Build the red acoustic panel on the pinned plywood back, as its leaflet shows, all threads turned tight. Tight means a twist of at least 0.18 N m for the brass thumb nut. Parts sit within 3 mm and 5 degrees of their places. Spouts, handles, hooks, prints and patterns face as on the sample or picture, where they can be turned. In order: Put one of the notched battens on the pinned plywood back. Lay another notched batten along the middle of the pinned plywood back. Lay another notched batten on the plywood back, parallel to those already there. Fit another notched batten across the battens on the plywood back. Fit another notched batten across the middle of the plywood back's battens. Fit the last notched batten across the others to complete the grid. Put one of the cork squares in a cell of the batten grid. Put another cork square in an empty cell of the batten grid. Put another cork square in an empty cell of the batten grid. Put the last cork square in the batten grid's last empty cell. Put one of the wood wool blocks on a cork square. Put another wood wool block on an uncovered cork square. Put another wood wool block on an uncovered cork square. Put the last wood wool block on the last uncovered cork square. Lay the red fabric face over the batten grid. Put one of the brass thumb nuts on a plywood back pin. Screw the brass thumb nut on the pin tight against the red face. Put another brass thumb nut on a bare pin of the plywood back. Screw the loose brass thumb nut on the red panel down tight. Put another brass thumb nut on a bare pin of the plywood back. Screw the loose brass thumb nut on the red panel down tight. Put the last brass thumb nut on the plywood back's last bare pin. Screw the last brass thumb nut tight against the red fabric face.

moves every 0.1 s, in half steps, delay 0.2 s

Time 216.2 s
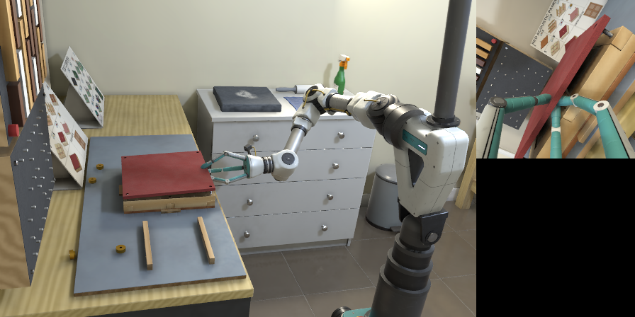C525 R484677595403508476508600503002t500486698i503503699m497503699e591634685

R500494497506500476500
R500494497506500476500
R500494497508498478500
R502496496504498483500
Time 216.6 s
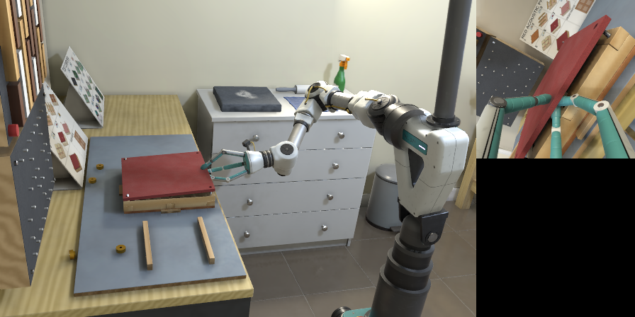C525 R484678595405520477520598505002t500487698i503503699m497503699e592631686

hold
hold
hold
hold
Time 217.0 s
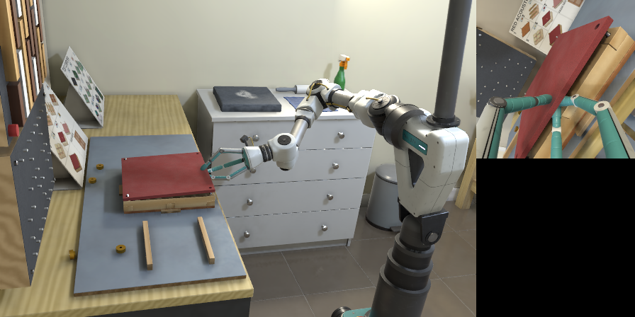C525 R485678595407529476528596508002t500488697i503504699m497504699e593630686

hold
R502496499502500499500t500531487i463476475m537477475
R502494499t500518494i480487488m519487488
R507494499t500502500i502499498m498499498
R511494501t500497502i510504501m490504501
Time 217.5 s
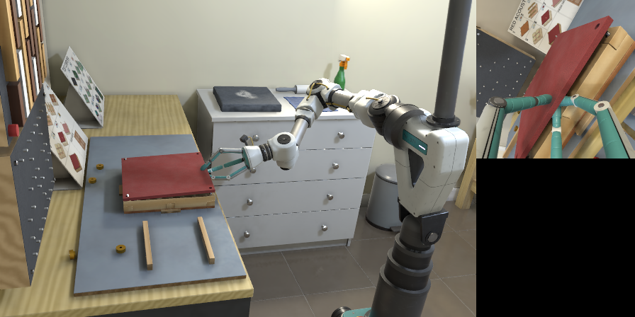C525 R485678595407529476528596508003t500487698i503504699m496504699e593630686

R518496503t500496502i510503501m490503501
R521496503i510502501m490503501
R522498505i507502501m493502501
R524496504t500498500i507503501m493504501
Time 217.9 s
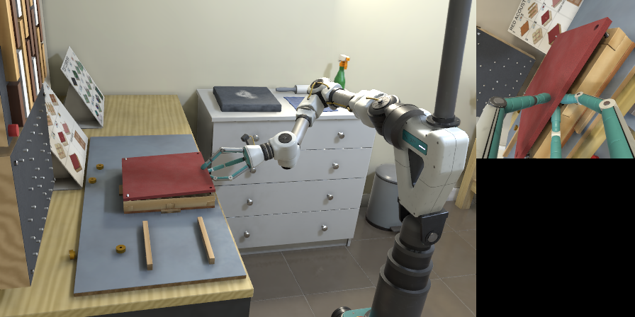C525 R486677595407530476529595508018t500483700i513507699m487507699e594629687

R528492505t500493500i510506500m489507501
R534482506t500492500i512508500m488509500
R543468508i510507500m490508500
R551456512i504502500m499502500
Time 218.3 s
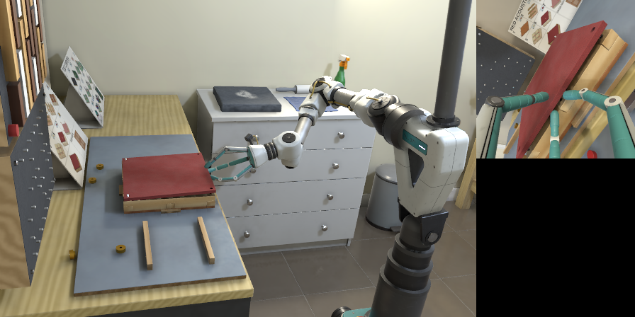C525 R490677596408530476529595508039t500477700i524513700m476513700e597627688

R557454512i496498500m504498500
R553456510i494497500m505497500
R536468506
R521480503m502499500
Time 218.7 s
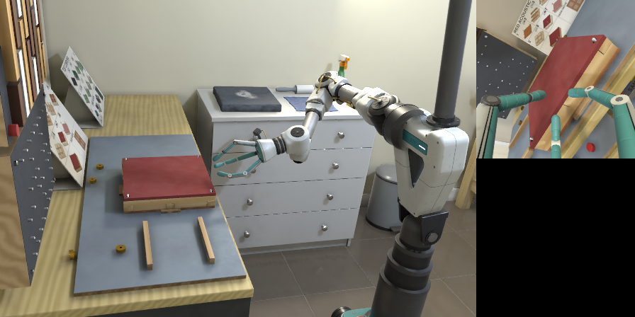C525 R498671598408530476529595508041t500475700i524514700m476514700e603621691

Rm501499500
hold
hold
hold
